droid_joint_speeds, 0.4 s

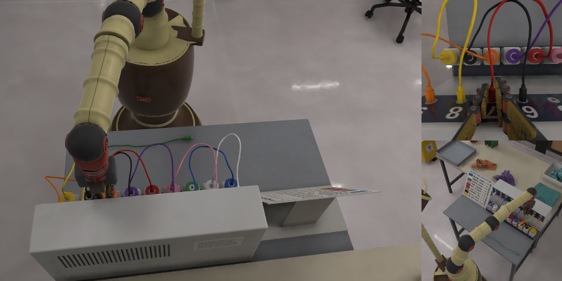R joints -3 37 41 16 -1 87 -12, 806 36 937, -2 -1 -100, -26 96 0, 12. Torso joints 89. Base. Camera 1243 291 1904, -57 1 -82, -10 99 8

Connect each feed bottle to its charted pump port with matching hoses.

[0.01, -0.02, 0.01, 0.01, 0.02, 0.00, 0.00, 0.79, 0.000, 0.000, 0.000, 0.000]
